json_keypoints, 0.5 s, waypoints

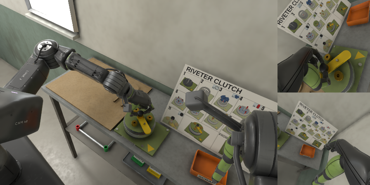R 358 -340 382, 0 0 -100, 100 0 0, 96, tips 15 -12 123, 21 106 124, 4 106 125, -13 107 122, -28 104 102. L 484 -3 109, 1 1 -100, -87 49 -1, 13, tips 18 -27 107, 19 -65 109, 6 -45 63, -10 -43 56, -22 -42 51. Base. Camera 79 -305 736, 56 44 -70, 67 -74 7
{"right": {"points": [358.0, -339.9, 501.9, 299.7, -339.5, 382.1, 415.7, -339.5, 381.8], "thumb": [14.9, -12.0, 123.1], "index": [21.1, 105.6, 124.2], "middle": [4.0, 106.3, 125.3], "ring": [-12.5, 106.7, 121.6], "little": [-28.1, 104.4, 102.2]}, "left": {"points": [482.3, -4.8, 228.8, 469.3, 5.0, 108.8, 498.4, -11.4, 108.9], "thumb": [17.9, -26.8, 107.3], "index": [18.6, -65.1, 109.0], "middle": [6.4, -45.3, 62.9], "ring": [-10.0, -43.2, 55.7], "little": [-22.0, -41.9, 51.1]}, "base": [0.0, 0.0, 0.000]}

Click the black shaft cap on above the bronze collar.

{"right": {"points": [357.9, -339.9, 501.9, 299.6, -339.6, 382.0, 415.6, -339.6, 381.8]}, "left": {"points": [481.9, -3.9, 246.6, 460.6, 10.6, 126.4, 506.6, -15.3, 126.7], "thumb": [15.8, -14.3, 108.2], "index": [16.0, -79.6, 109.6], "middle": [6.4, -44.0, 73.0], "ring": [-10.0, -40.7, 63.2], "little": [-21.0, -39.6, 57.5]}}
